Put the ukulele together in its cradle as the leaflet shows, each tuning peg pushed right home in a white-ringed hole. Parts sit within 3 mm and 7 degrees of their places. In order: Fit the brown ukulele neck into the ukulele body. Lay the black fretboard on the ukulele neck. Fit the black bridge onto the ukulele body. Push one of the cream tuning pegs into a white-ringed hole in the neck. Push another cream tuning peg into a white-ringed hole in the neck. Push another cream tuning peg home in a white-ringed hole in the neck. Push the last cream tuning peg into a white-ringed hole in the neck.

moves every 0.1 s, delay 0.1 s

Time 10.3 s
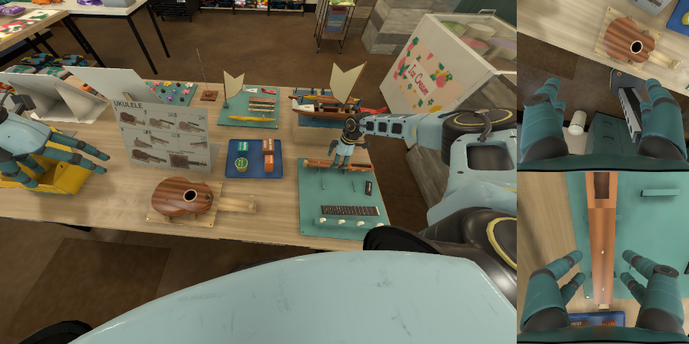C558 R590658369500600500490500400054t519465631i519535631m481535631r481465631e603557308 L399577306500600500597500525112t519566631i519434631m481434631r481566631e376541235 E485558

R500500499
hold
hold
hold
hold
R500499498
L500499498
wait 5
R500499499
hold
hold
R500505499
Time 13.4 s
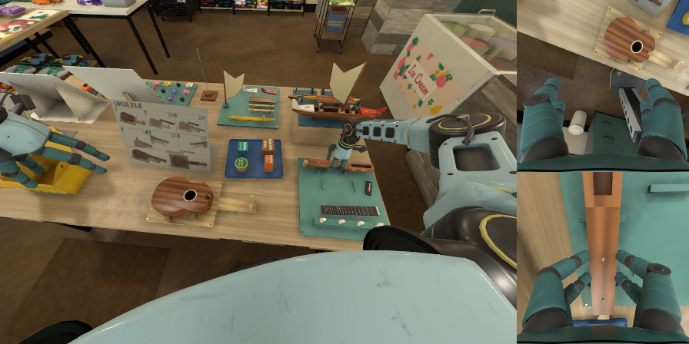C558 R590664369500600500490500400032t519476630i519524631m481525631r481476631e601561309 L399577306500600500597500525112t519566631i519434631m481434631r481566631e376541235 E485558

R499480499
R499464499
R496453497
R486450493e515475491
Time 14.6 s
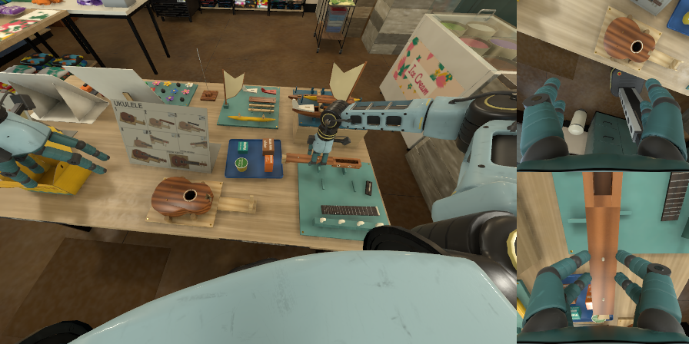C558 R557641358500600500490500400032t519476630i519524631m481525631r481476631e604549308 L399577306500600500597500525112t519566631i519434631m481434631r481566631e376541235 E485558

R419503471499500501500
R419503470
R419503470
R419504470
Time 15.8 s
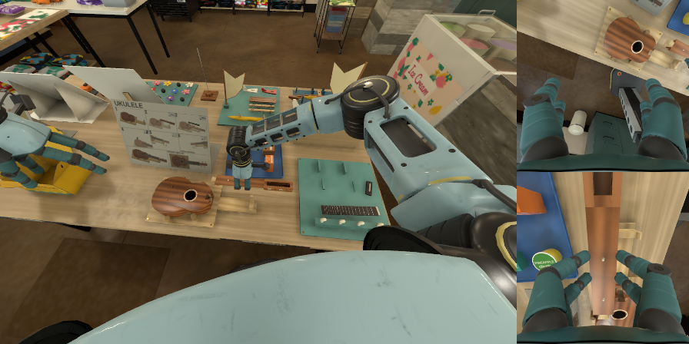C558 R489644335500600499491499400032t519476630i519524631m481525631r481476631e558554325 L399577306500600500597500525112t519566631i519434631m481434631r481566631e377541235 E485558

hold
hold
hold
hold
hold
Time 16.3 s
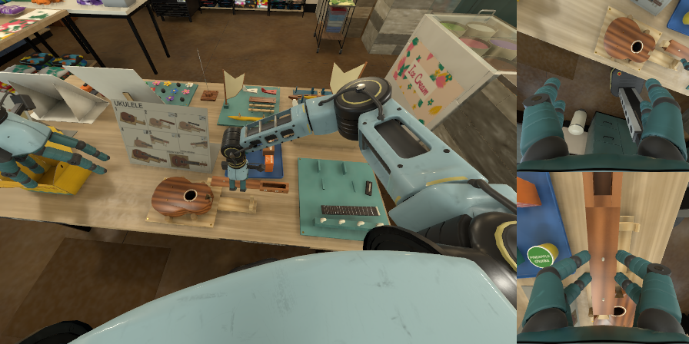C558 R486644334500600499491499400032t519476630i519524631m481525631r481476631e554555325 L399577306500600500597500525112t519566631i519434631m481434631r481566631e377541235 E485558

hold
hold
R503500500
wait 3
R501499499
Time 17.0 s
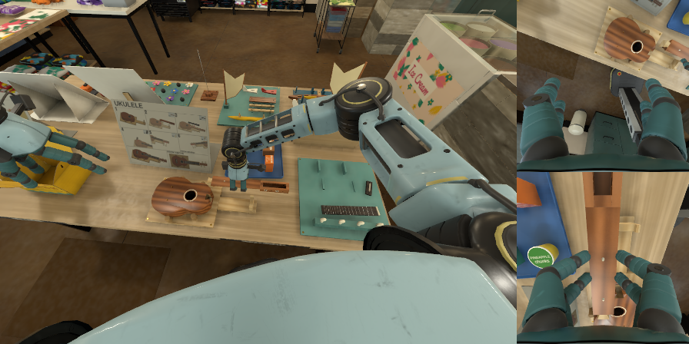C558 R486645334500600499491499400032t519476630i519524631m481525631r481476631e555555325 L399577306500600500597500525112t519566631i519434631m481434631r481566631e377541235 E485558

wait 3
Rt500513497m500476491
hold
hold
R498501491
R496503482
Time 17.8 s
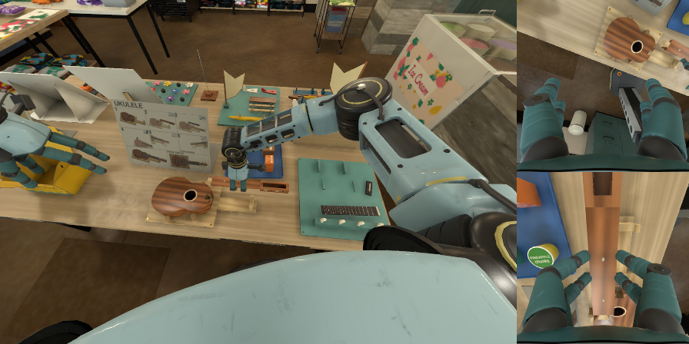C558 R486645334500600499491499400032t519476631i519524631m481525631r481476631e554555325 L399577306500600500597500525112t519566631i519434631m481434631r481566631e377541235 E485558

R493506474499500501500
R492507471
R493508475
R495508482
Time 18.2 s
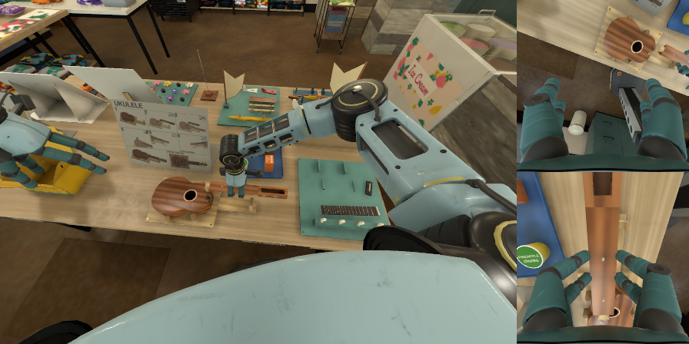C558 R484646328499600499491499400032t519476631i519524631m481525631r481476631e553556325 L399577306500600500597500525112t519566631i519434631m481434631r481566631e377541235 E485558

R498509489
R500510494
R501510497
R501509498
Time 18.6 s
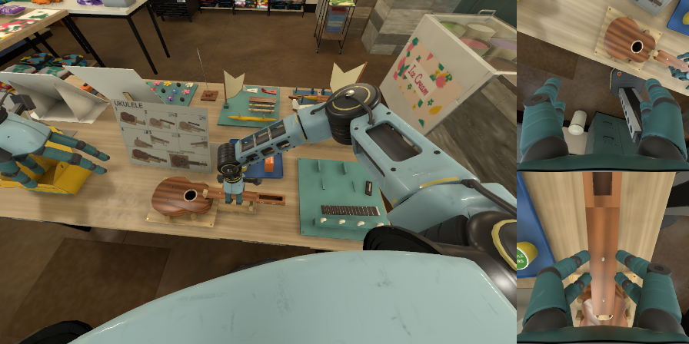C558 R483649323499600498491498400032t519476631i519524631m481525631r481476631e551558324 L399577306500600500597500525112t519566631i519434631m481434631r481566631e377541235 E485558

R501508499
R501507500
hold
R501502499
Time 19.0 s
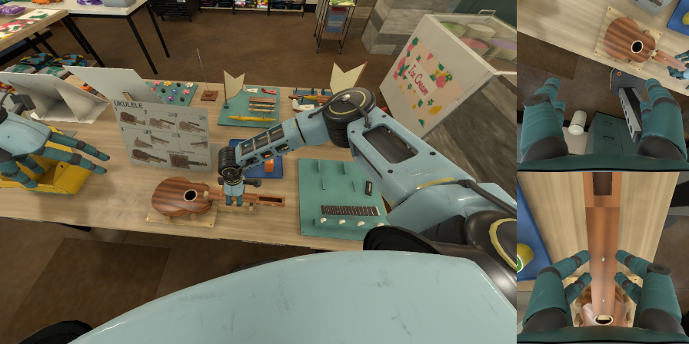C558 R483653323499600498491498400032t519476631i519524631m481525631r481476631e550560324 L399577306500600500597500525112t519566631i519434631m481434631r481566631e377541235 E485558

hold
hold
hold
R501504499501500500500
R500508499501500499500
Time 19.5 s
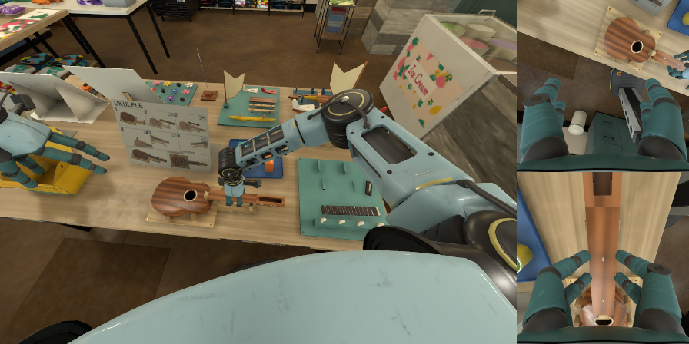C558 R483653323499600498491498400032t519476631i519524631m481525631r481476631e550560324 L399577306500600500597500525112t519566631i519434631m481434631r481566631e377541235 E485558

R500512499
R500514499501500499500
R501514499
R501513499
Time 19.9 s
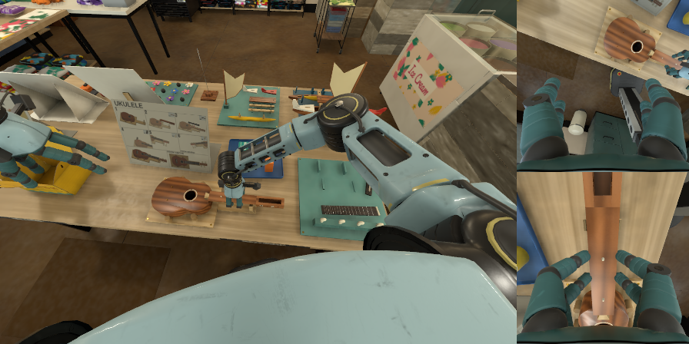C558 R482657323500600499491499400032t519476631i519524631m481525631r481476631e548562323 L399577306500600500597500525112t519566631i519434631m481434631r481566631e377541235 E485558

hold
R502504499
hold
hold
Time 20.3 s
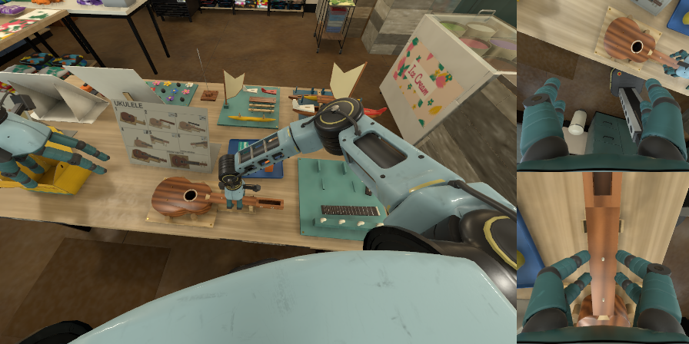C558 R482660323500600500491500400032t519476631i519524631m481525631r481476631e547564323 L399577306500600500597500525112t519566631i519434631m481434631r481566631e377541235 E485558

hold
R501501500t500510497i500480493m500479492r500519494
Rt500498502i500495501m500493500r500505501
Rt500480504i500513503m500516504r500482504
Rt500467502i500532502m500534502r500464501
R501501500t500464499i500537500m500540499r500465500
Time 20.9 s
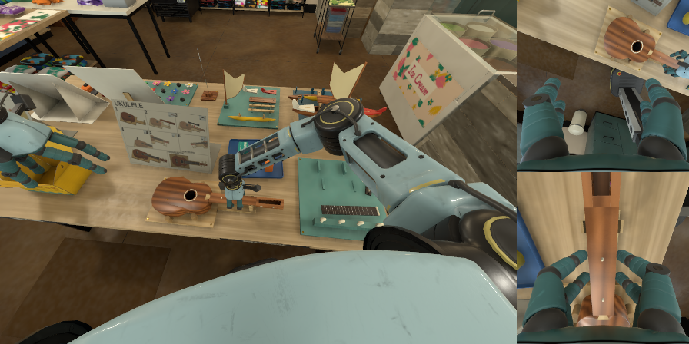C558 R482660323500600500491500400046t519466634i519528633m481530633r481469633e547564323 L399577306500600500597500525112t519566631i519434631m481434631r481566631e377541236 E485558

Rm500530497
Rt500487497i500518497r500485497
Ri500510498
Rm500503499
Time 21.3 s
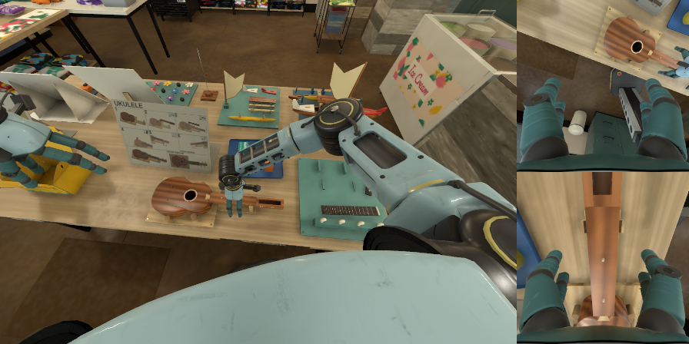C558 R482660323500600500491500400112t519435631i519563632m481565632r481436632e547564323 L399577306500600500597500525112t519566631i519434631m481434631r481566631e377541235 E485558

R502494499t500511499i500490499m500489499r500510499
R504486499t500512500i500489500
R514478499t500511500i500489500m500489500r500511500e514482506
R530474499t500511500i500490500m500489500r500510500
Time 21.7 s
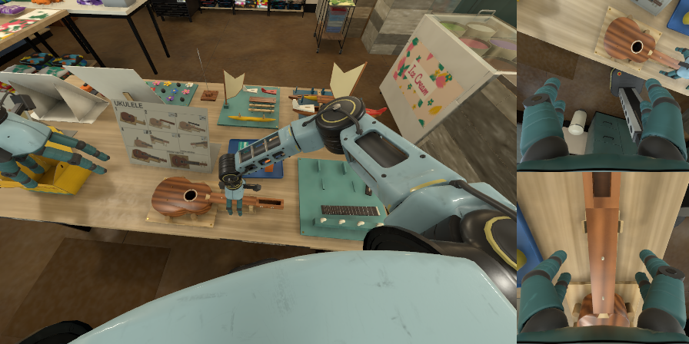C558 R483658323500600500491500400096t519445631i519556632m481556631r481444632e548563323 L399577306500600500597500525112t519566631i519434631m481434631r481566631e377541235 E485558

R550477498500499500500t500505500i500490500m500490500r500510500
R568485497t500504500m500496500r500504500
R580494497t500504500i500497500m500496500r500503500
R585500496499499500500t500501500i500501500m500499500r500500499
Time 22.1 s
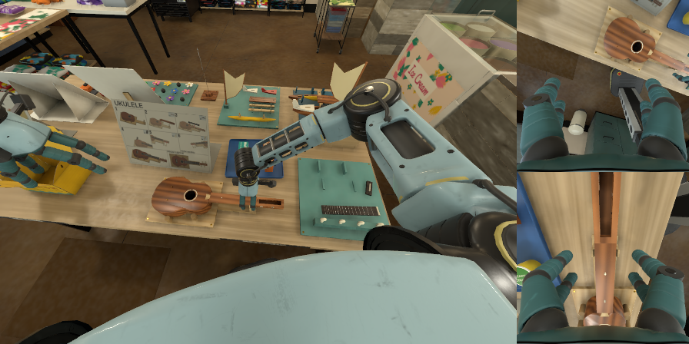C558 R498651323500600500491500400080t519451631i519547632m481548631r481452632e560556325 L399577306500600500597500525112t519566631i519434631m481434631r481566631e377541235 E485558

R586503496t500505500i500494500m500492500r500508500e579499480
R587505496499498499500t500502500i500498500m500498500r500502500e584506469
R587505496t500506500i500492500m500492500r500508500e586511457
R588506496t500499500i500501500m500502500r500499500e581510448
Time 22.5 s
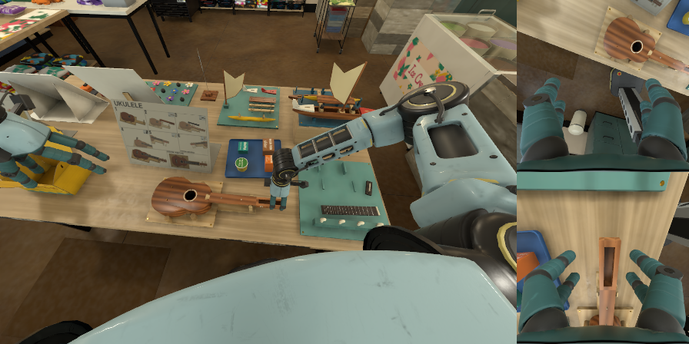C558 R524652322499600500493500400073t519455631i519544632m481543631r481456631e585554320 L399577306500600500597500525112t519566631i519434631m481434631r481566631e377541235 E485558

R588506496500499499500t500499500e573506441
R588506496e563499438
R587505496500499499500e554495435
R587505496500499499500e545492435
